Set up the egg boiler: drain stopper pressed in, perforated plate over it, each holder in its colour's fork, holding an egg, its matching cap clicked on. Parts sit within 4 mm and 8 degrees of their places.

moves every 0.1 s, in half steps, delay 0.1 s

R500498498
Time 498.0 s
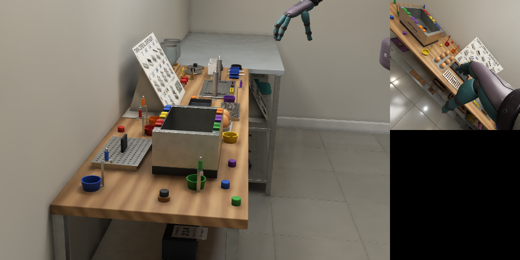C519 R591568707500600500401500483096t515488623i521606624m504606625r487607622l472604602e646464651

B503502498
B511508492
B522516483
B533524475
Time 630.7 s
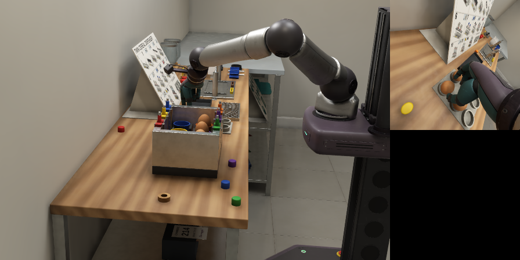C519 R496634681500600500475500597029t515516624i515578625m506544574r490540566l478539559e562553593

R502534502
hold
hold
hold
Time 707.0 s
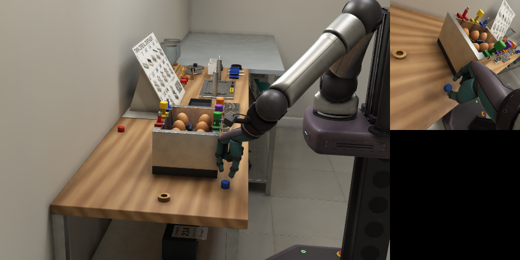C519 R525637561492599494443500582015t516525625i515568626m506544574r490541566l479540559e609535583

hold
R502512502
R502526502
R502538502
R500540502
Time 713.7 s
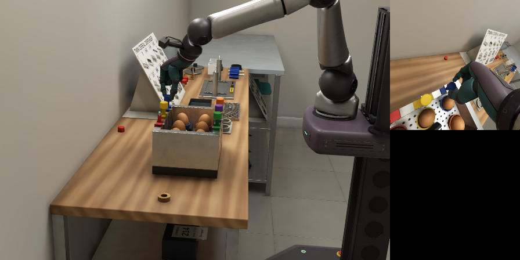C519 R482603629491599494444500583015t515526624i515566626m507545563r490543556l478542551e588521610

R481484526510500487500m500499504r500498507l500498506
R483494526510500487500m500498505
R490506517r500500504l500500503
R495518509m499500505r500500502l500500502
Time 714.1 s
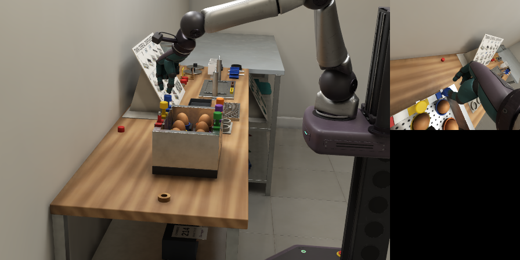C519 R479599633498600499444500583015t515525624i515568626m507544569r490540563l478540557e584522610

R499526506500500498500m500500502r500500502
R501532506m500501502
R502534504l501500501
R502538504t500500501
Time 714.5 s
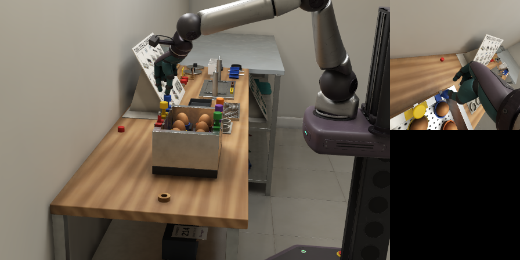C519 R479601634499600500444500583015t515525624i515568626m507543574r490540565l478540559e581524610

hold
hold
hold
R504526502
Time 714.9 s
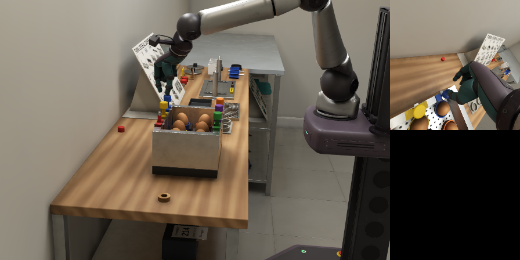C519 R478601634499600498444501583015t515526623i515568626m507543574r490540566l479540559e581524611

R504516502t500500502
R504506502t500499502
R502496502
R499482506
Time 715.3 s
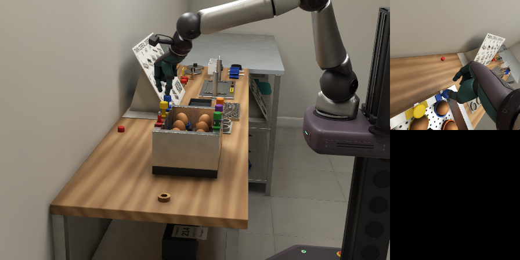C519 R479601634500600498444501583015t515526625i515568626m507543574r490540566l479540559e581523611

R493472511504500502500
R474472529499500506500
R454488549497500508500t500500499
R431518570495500511500
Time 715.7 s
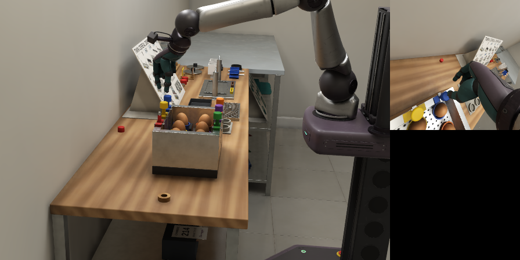C519 R477598635499600500444500583016t515525625i515568626m507543574r490540566l479540559e581523611

R415546585493498511500
R406566594490498513500
R406580594490498513500
R408590592492500515500
